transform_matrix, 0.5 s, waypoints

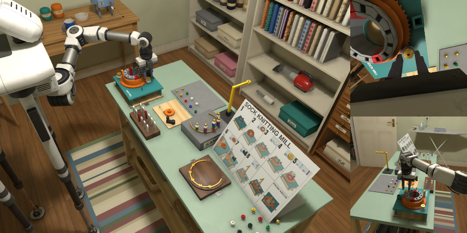R 720 70 119, 0 0 -100, 100 -3 0, 29. Base. Camera 179 -1167 1083, 36 62 -69, 86 -50 0
matrix: 0.030 1.000 0.002 0.720 1.000 -0.030 -0.001 0.070 -0.001 0.002 -1.000 0.119; gripper: 0.029
base: 0.000 0.000 0.000

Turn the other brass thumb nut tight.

matrix: 0.002 1.000 0.001 0.720 1.000 -0.002 -0.002 0.070 -0.002 0.001 -1.000 0.101
